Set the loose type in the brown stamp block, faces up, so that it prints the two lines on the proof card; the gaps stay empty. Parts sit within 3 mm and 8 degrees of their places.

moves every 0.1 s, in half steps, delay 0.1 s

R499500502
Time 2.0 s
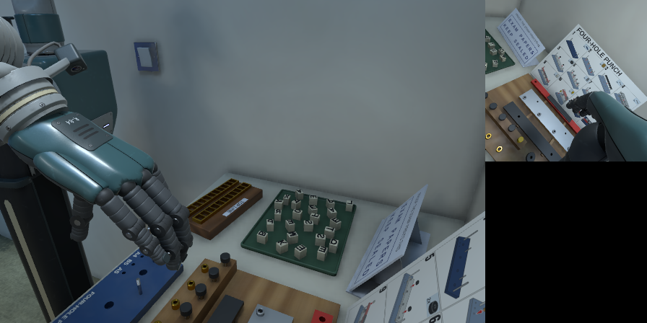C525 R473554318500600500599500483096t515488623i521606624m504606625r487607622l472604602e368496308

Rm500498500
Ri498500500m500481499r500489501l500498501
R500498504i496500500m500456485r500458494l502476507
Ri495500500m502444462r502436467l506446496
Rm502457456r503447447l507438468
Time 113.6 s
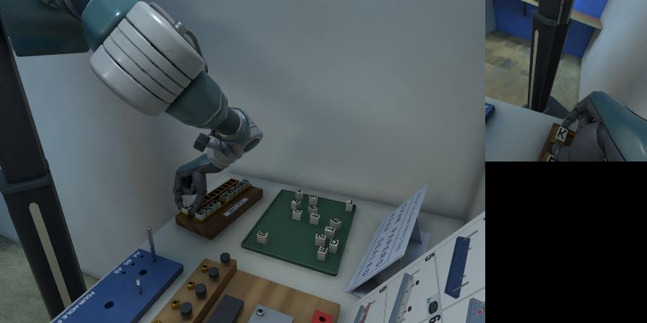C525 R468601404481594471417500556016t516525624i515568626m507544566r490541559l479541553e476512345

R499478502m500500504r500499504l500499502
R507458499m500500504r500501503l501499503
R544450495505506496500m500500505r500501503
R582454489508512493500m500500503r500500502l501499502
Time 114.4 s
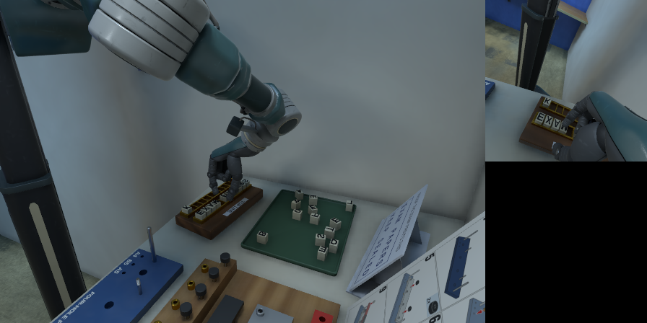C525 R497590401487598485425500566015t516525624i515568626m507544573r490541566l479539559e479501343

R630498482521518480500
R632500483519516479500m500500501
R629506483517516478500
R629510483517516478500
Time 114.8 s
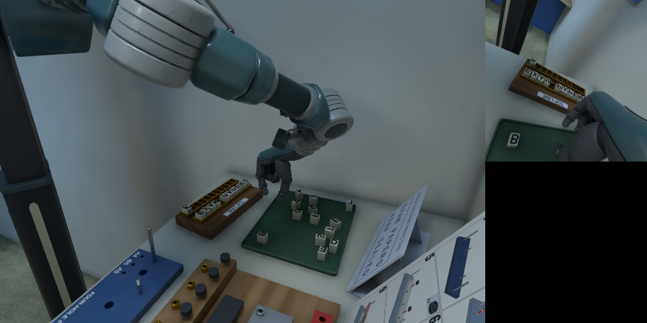C525 R524590398500600500433500575016t516525624i515568626m507544574r490540566l479539559e481507346

R627518482515518478500
R622524484514518480500
R598534489508514486500
R568540493503510490500
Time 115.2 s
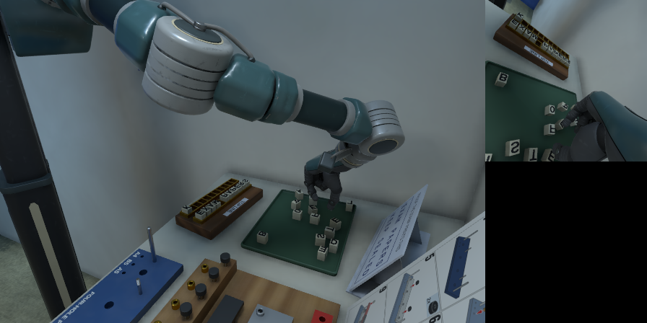C525 R551596395513599510443499582016t516525624i515568626m507544574r490540566l479539559e487517359

R536538497
R512530500
R497516501
hold
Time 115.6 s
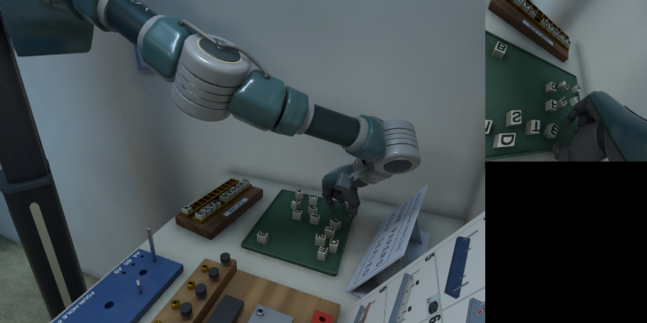C525 R554602395514598510444500583016t516525624i515568626m507544574r490540566l479539559e490521367

hold
hold
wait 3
R495496502
hold
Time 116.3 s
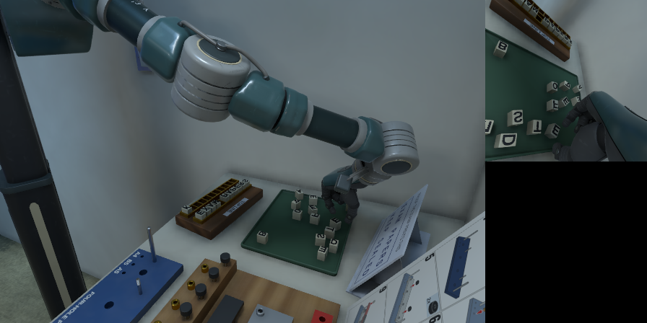C525 R554602395514599509444500583016t516525624i515568626m507544574r490540566l479539559e490521367

hold
hold
R491504504
R486512508500498500500
R486520508
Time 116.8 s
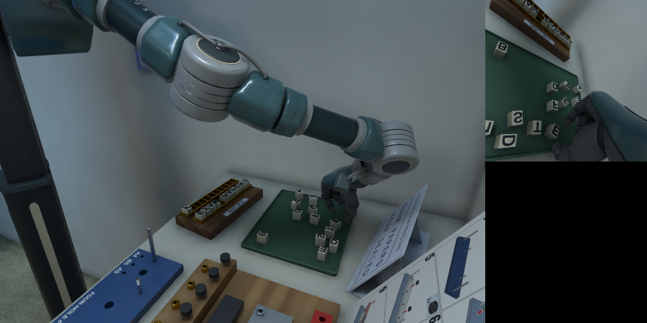C525 R553602395514599509444500583016t516525624i515568626m507544574r490540566l479539559e490521366

R491520504
R496516500
R497510501t499503500i499497500
Rt500505500i500494500
